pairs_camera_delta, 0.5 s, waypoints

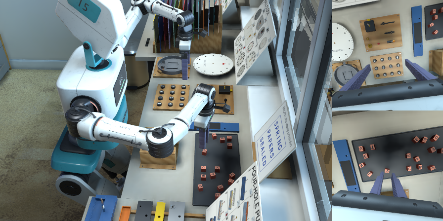R 156 135 1629, 4 78 62, -37 59 -72, 28. L 95 -197 1862, 5 78 62, -12 62 -77, 128. Base. Camera 1958, -5 -78 -62

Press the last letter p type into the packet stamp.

R: position x=+8 y=+14 z=+12 rotation rx=+0.3 ry=+3.4 rz=+2.1 | L: position x=+0 y=+0 z=+0 rotation rx=-0.1 ry=+0.0 rz=+0.0 | base forward=+0 left=+0 turn_left=+0.0
